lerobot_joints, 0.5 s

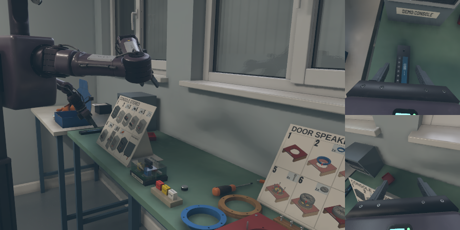R joints 81 70 -62 126 -71 -29 -49, 556 -238 353, 78 8 -62, 10 -99 0, 80. L joints 78 56 -106 87 -31 -10 -83, 612 283 52, 50 -17 -85, -33 -95 0, 72. Torso joints 785. Base. Camera -536 -1191 498, 79 58 -20, 60 -80 2
{"right_j1.pos": 80.8, "right_j2.pos": 69.9, "right_j3.pos": -61.9, "right_j4.pos": 125.9, "right_j5.pos": -70.9, "right_j6.pos": -29.0, "right_j7.pos": -49.4, "right_grip.pos": 73, "left_j1.pos": 78.2, "left_j2.pos": 56.4, "left_j3.pos": -106.3, "left_j4.pos": 86.7, "left_j5.pos": -31.5, "left_j6.pos": -10.2, "left_j7.pos": -83.3, "left_grip.pos": 65, "t1.pos": 784.6, "forward.pos": 0.0, "left.pos": 0.0, "turn_left.pos": 0.0}

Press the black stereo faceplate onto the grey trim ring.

{"right_j1.pos": 80.7, "right_j2.pos": 69.9, "right_j3.pos": -61.9, "right_j4.pos": 125.9, "right_j5.pos": -70.7, "right_j6.pos": -29.0, "right_j7.pos": -49.4, "right_grip.pos": 73, "left_j1.pos": 75.8, "left_j2.pos": 54.1, "left_j3.pos": -108.6, "left_j4.pos": 83.9, "left_j5.pos": -27.1, "left_j6.pos": -10.3, "left_j7.pos": -83.4, "left_grip.pos": 65, "t1.pos": 785.3, "forward.pos": 0.0, "left.pos": 0.0, "turn_left.pos": 0.0}
